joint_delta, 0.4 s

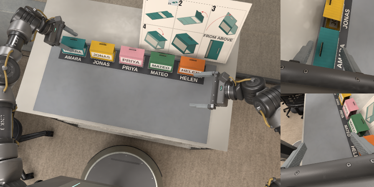R joints 97 62 -99 100 -43 42 -123, 522 -263 979, 1 82 -57, 100 -2 0, 110. L joints 91 23 -131 34 -39 68 -142, 694 298 848, -1 -62 -79, -100 2 0, 68. Torso joints 660. Base. Camera 269 -106 1879, 22 5 -97, 17 -99 -1

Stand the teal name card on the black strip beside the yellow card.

R500501500502500499501500 L554543528597455453494500 B500500500
